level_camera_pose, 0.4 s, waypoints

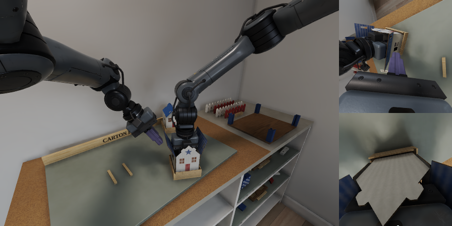R 55 429 504, 0 100 0, 99 0 16, 7. L -40 316 482, 57 82 9, -81 58 -13, 0. Camera 476, 0 40 92, 100 0 0
R514607376500600500599500516007 L490579370557582509419558487000

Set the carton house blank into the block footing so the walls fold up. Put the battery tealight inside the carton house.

R514607376500600500599500516005
